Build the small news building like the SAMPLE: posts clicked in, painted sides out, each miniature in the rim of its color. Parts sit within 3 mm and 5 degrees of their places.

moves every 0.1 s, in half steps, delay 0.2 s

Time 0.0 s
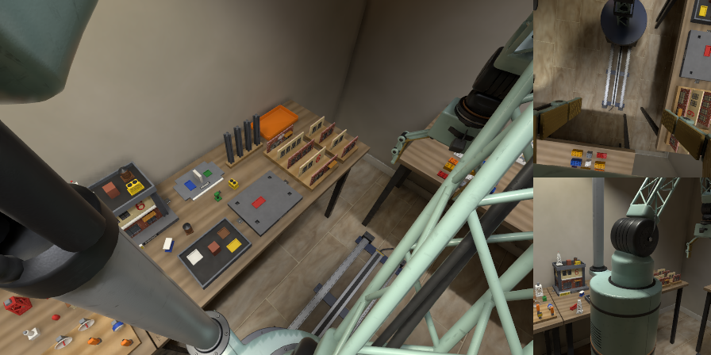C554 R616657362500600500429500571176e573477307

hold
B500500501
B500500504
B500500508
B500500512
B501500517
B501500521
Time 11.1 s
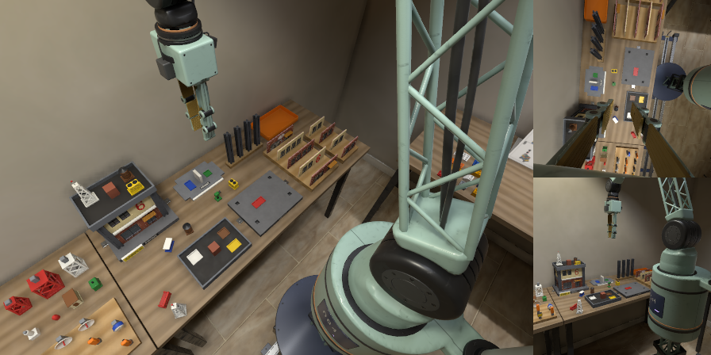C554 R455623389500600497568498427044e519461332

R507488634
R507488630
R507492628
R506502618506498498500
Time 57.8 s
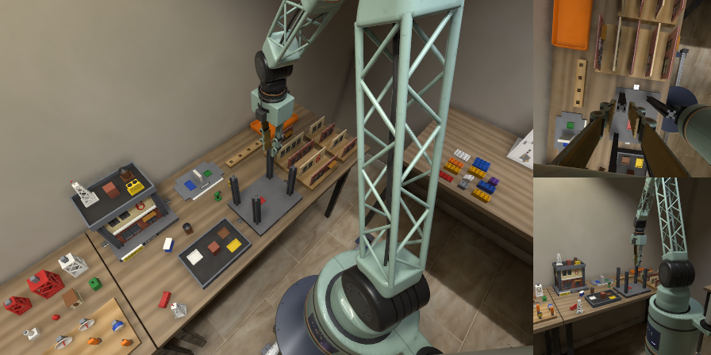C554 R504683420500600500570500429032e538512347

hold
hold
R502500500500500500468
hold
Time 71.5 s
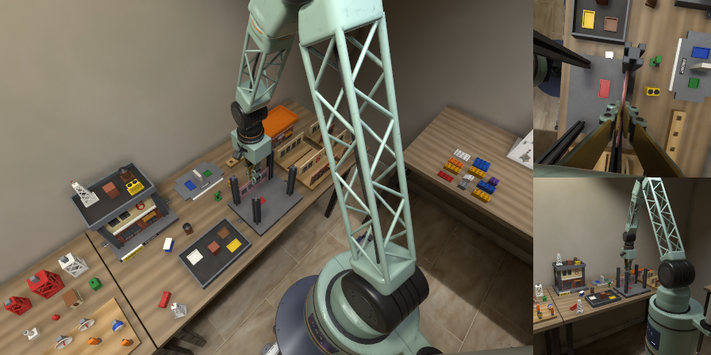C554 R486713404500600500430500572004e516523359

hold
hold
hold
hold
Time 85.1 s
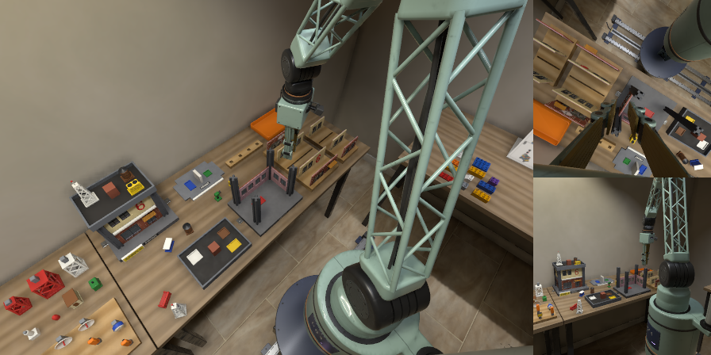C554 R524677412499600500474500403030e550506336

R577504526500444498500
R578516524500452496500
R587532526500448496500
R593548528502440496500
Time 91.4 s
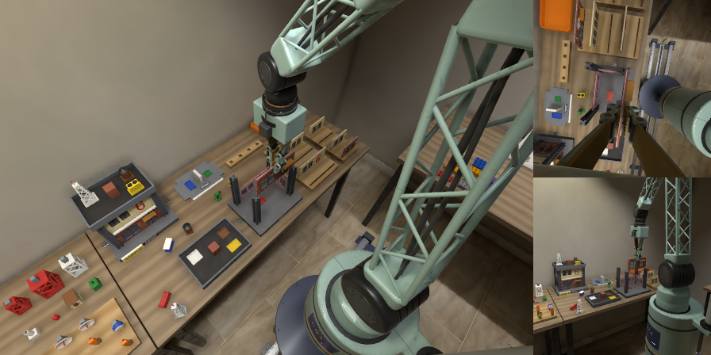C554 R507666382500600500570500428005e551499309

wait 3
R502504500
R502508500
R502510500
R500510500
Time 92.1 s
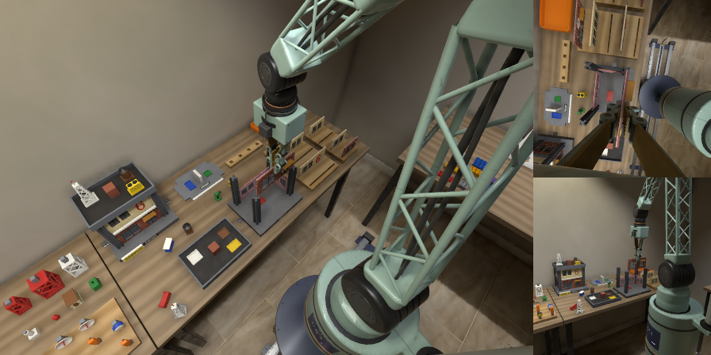C554 R507667382500600500570500428005e551500310

R500512500
R500512500
R500510500
R500508500
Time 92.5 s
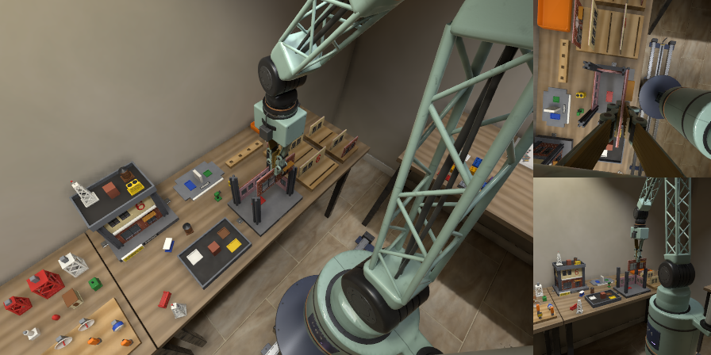C554 R508669382500600500570500428005e550500312

hold
hold
hold
R500514500
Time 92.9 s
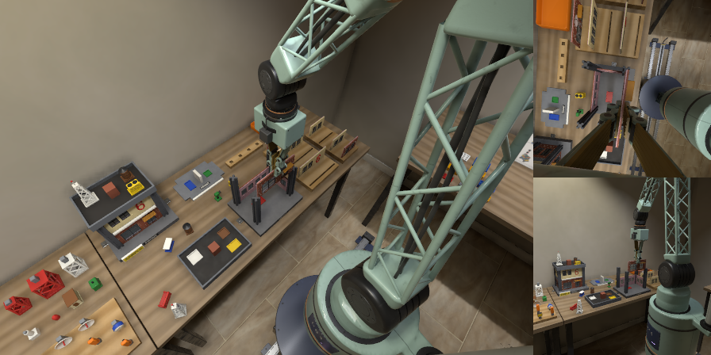C554 R508670382500600500570500428005e549500313

R500532500
R500556500
R500570500
R500580500500500500500
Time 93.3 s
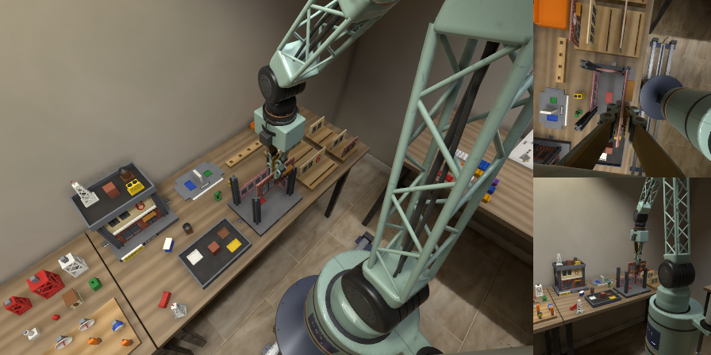C554 R508677382500600500570500428005e546501318

R500580500
R500580500
R502580498
R500576498
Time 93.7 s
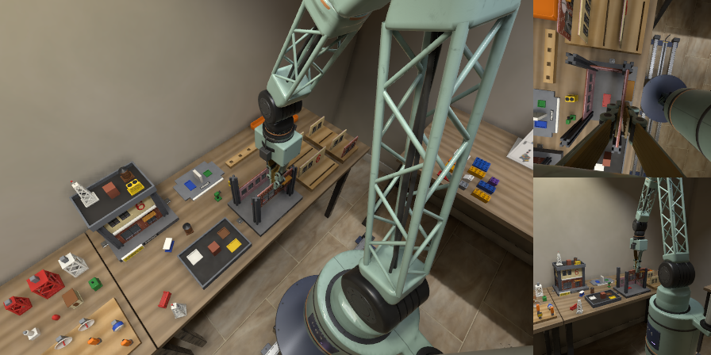C554 R507693382500600499570499428005e538506332

R500570498
R500558500
R502544500
R502528500
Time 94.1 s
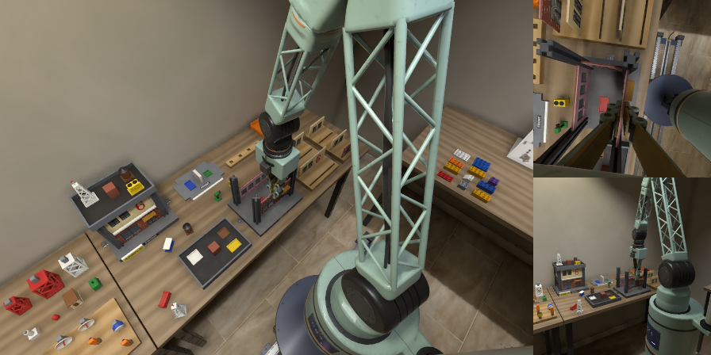C554 R507708382500600500570500428005e529513346

R500520498
R500512498
hold
hold
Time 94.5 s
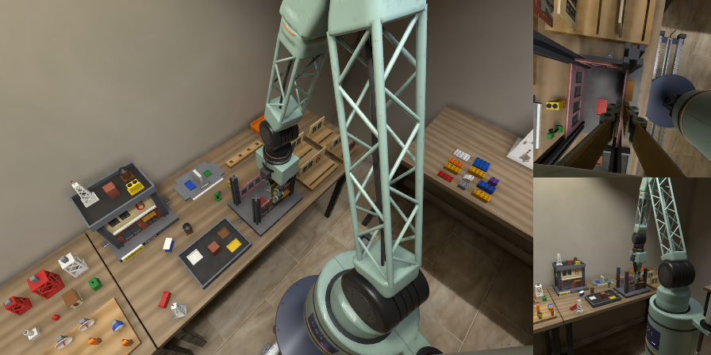C554 R507713382500600500570500428004e526516351

hold
R502498500500500500518
R502500500
R500500500
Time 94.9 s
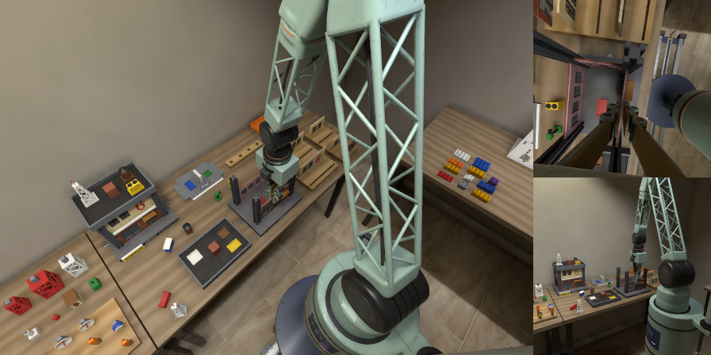C554 R508713382500600500570500428006e526516351

hold
hold
hold
R500486500
R500468500500500500540
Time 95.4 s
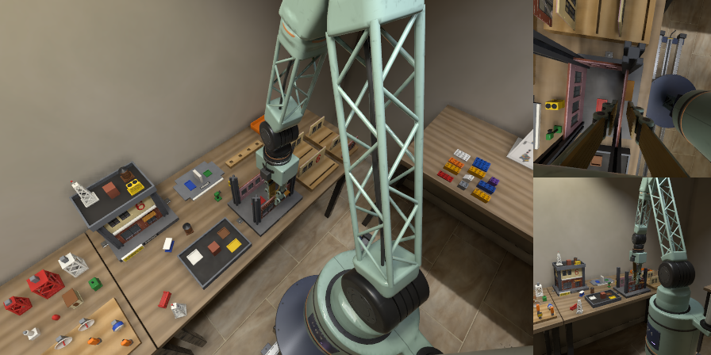C554 R508713382500600500570500428024e526516351

R500440500500500500540
R498416498500502500540
R488396488498506500540
R472388475498510500536
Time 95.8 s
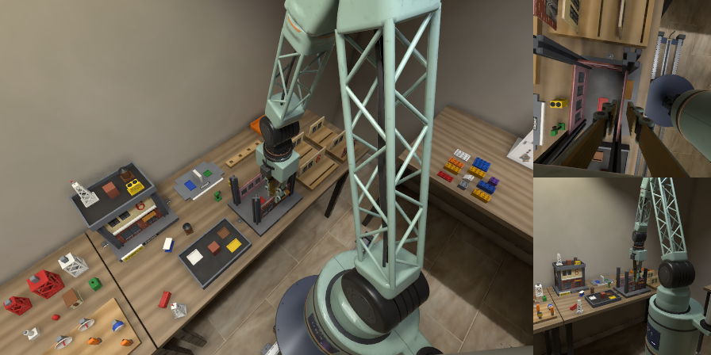C554 R507705382500600500570500428028e533510340

R453400457498518498500
R437418439500524498500
R421446426498528500500
R416466420498528502500
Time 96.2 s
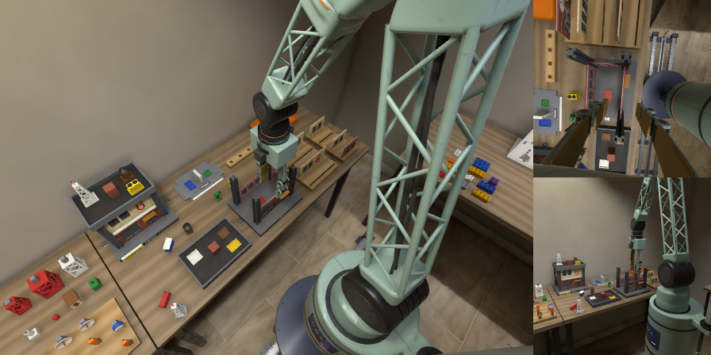C554 R501683375500600501562500422070e541502317

R414486420496526502500
R414496418496524504500
R416506418494522504500
R416512416494520504500
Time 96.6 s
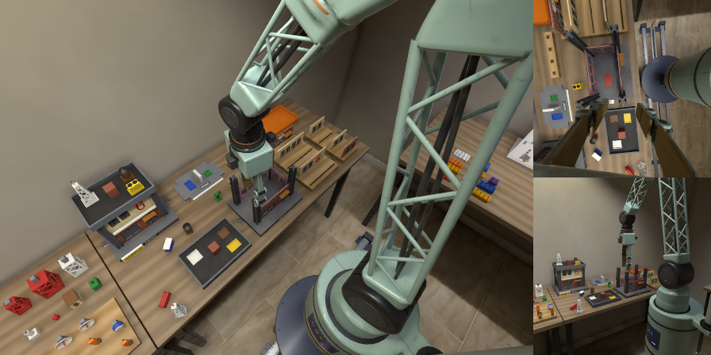C554 R484677360502600502546501411070e538501308

R412518416494520504500
R410522414494522506500
R408524412494524506500
R410522410494524506500
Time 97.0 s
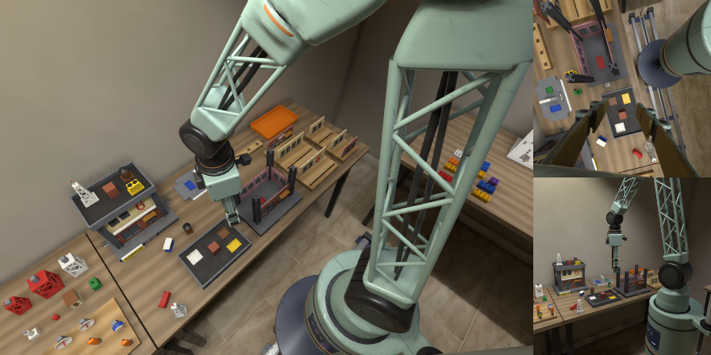C554 R466679343502600502532501405070e527503305

R408524412496522504500
R410524414496522504500
R410530414494522504500
R414534414494522506500
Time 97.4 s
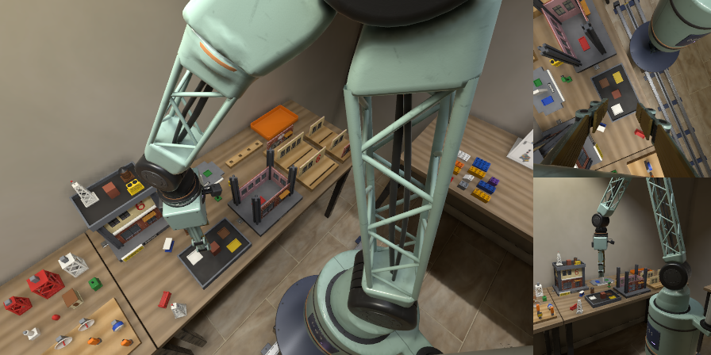C554 R447683325502600503516502401070e513506301

R414546418494522506500
R416556420496524504500
R421570428496524504500
R433580435496522504500
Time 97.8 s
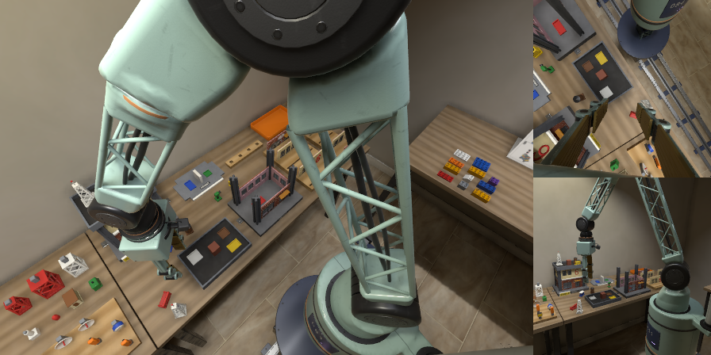C554 R430691308502600502500502400070e496513295

R451584451496518506500
R465584465496512506500
R482574480496506504500
R490564490
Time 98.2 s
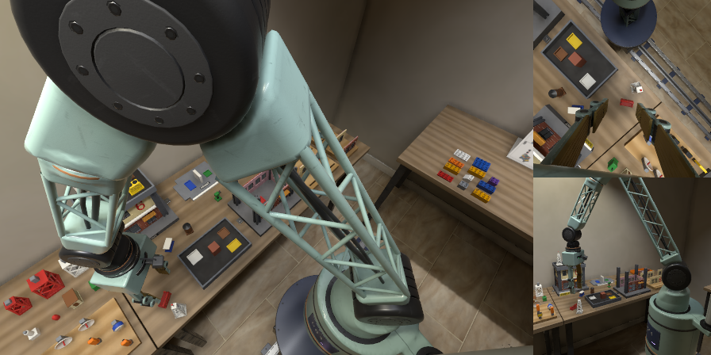C554 R417707297502600502485502401070e477524291

R496548496
R500532500498500504500
R500516500
hold
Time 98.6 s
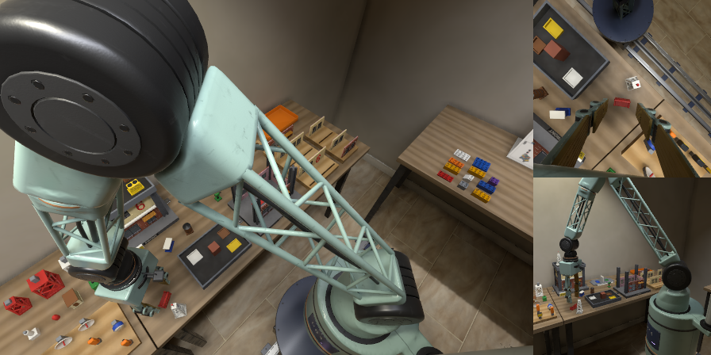C554 R415719295501600500483500401070e468530291

hold
hold
hold
R498514500500502500500
R496528500
